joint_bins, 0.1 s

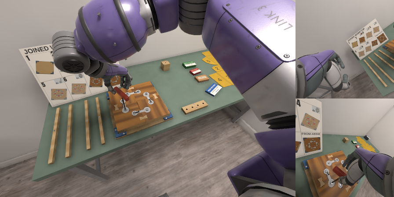R joints 129 10 -113 96 83 -98 141, 497 -43 184, 0 0 -100, 51 -86 0, 33, tips 15 22 125, 21 70 125, 4 71 126, -12 71 122. L joints 132 87 -68 110 91 -96 23, 397 401 408, 0 0 -100, -100 0 0, 12, tips 18 -28 106, 18 -66 108, 6 -43 74, -10 -40 65. Torso joints 470. Base. Head -22 49. Camera 140 -29 505, 61 -24 -76, -37 -93 0

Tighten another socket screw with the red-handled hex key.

132 139 126 145 112 146 102 88 128 128 128 128 128 128 128 128 128 128 128 128 128 128 128 128 128 128 128 33 128 128 128 128 128 128 128 128 128 128 128 128 128 128 128 128 128 128
